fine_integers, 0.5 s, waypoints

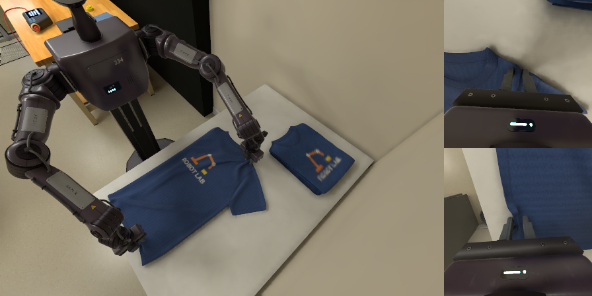R 609 -303 14, 1 8 -100, 0 100 8, 20. L 637 309 14, 0 0 -100, 100 0 0, 20. Base. Camera 933 -138 942, -40 36 -84, 66 75 0
60914,-30347,1356,-16,31341,1232,2027,63724,30881,1444,22226,22203,29,2017,0,0,0

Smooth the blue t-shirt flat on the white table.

60883,-29611,1206,12,31323,1945,731,63669,30926,1145,22235,22205,26,746,1,-4,2
